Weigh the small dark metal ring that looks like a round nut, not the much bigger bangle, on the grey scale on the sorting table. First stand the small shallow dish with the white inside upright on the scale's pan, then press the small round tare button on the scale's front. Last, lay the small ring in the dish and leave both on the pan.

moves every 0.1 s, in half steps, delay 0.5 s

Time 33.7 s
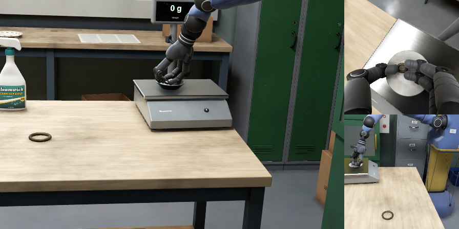C518 R501637767465590525573509568012t500481658i515515660m485516660e631523716

Rt500497500i500506500
Rt500499500i500504500m500503500
hold
hold
hold
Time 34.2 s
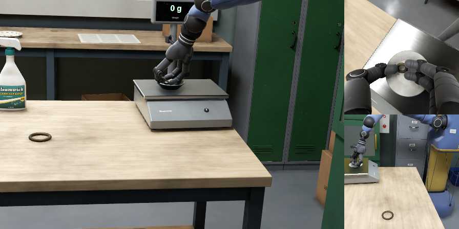C518 R501637767465590525573509568015t500479659i515516660m485517660e631523716

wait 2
R504476498t500493500i500508500m500508500
R504452496t500486502i500516504m500516504
R511430487t500484508i500518510m500518510
R521420474t500488510i500513509
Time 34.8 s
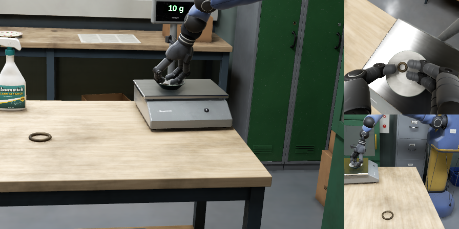C518 R501637767465590525573509568023t500476659i515522660m485522660e631523716

R532418461504502500500
R543430450510504499500
R550440443512504499500t500498502
R548448443510502499500t500499500
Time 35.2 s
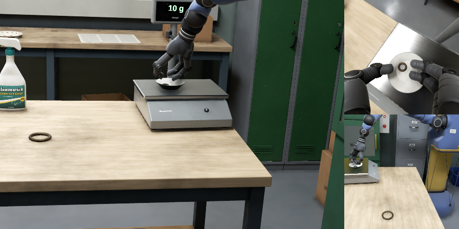C518 R501630766465590525573509568049t500464662i515535665m485536665e633518714

R543458450508502497500t500500499
R536468457506502497500e519478490
R527476467504502498500
R521480476
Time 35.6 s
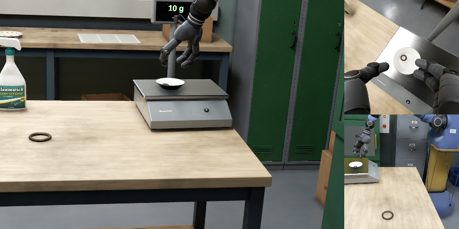C518 R510614757465588532574506567062t500457670i515542670m485541670e643504710

R513486487502500498500
R507492493
hold
hold
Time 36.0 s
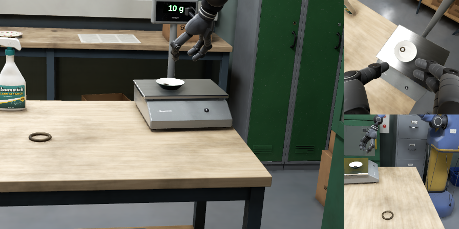C518 R517608748466587537575501566062t500457669i515542670m485541670e648497707

hold
hold
hold
hold
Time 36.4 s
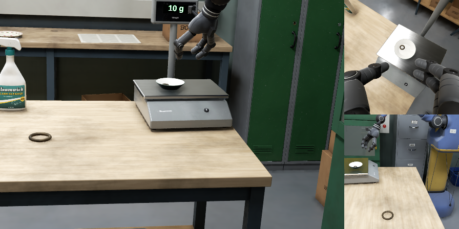C518 R519606746467586538575500566062t500458669i515542670m485541670e650495706

hold
hold
hold
hold
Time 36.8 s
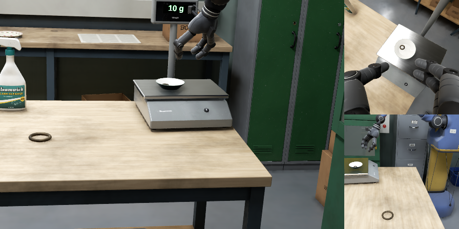C518 R519606746467586538575500566062t500458669i515542670m485541670e650495706

hold
hold
hold
hold
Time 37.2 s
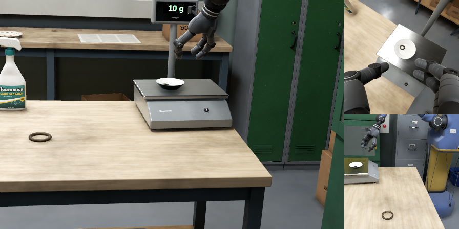C518 R519606746467587538575500566062t500458669i515542670m485541670e650495706

done
